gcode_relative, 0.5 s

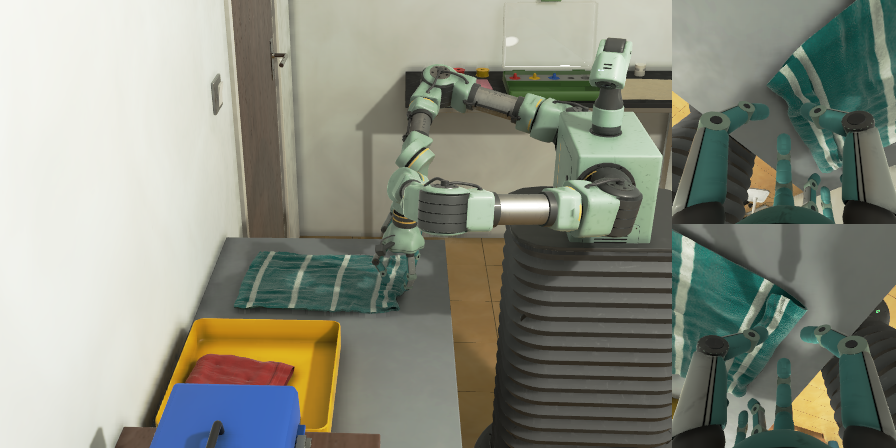R 458 -85 864, 8 0 -100, -99 9 -8, 43, tips 0 -29 147, 25 15 146, -26 15 146. L 471 78 864, 7 -1 -100, 99 -8 7, 41, tips 0 30 145, 24 -14 145, -24 -14 145. Base. Camera 445 1838 1891, 9 -89 -45, -100 -8 -2

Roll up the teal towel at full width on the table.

T1 G91 G1 X-4.8 Y-3.9 Z-28.8 A-0.5 B-5.7 C-1.9 S43.2
T2 G91 G1 X1.6 Y3.6 Z-28.7 A-0.5 B-6.2 C-1.4 S41.1
T2 M100 (thumb) 0.0 2.7 1.6
T2 M100 (index) 4.5 -2.1 3.2
T2 M100 (middle) -4.8 -2.1 3.2
